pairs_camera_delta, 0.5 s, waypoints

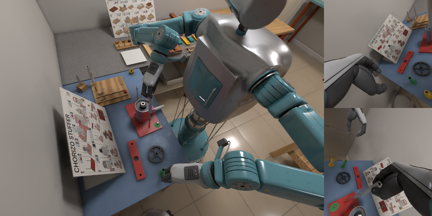R -46 -62 640, -11 57 82, -52 67 -53, 8, tips 15 35 123, 23 58 125, 5 58 125. L 53 229 504, -10 55 83, 99 6 8, 35, tips 15 -22 124, 21 -72 125, 4 -72 125. Base. Camera 840, 10 -55 -83

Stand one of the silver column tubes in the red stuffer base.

R: position x=-4 y=+28 z=+44 grip=-8 thumb thumb_x=+2 thumb_y=+16 thumb_z=-6 index index_x=-1 index_y=-10 index_z=-4 middle middle_x=+0 middle_y=-7 middle_z=-3 | L: position x=+0 y=+0 z=+0 grip=-1 thumb thumb_x=+0 thumb_y=+0 thumb_z=+0 index index_x=+1 index_y=+0 index_z=+0 middle middle_x=+0 middle_y=+1 middle_z=+0 | base forward=+0 left=+0 turn_left=+0.0
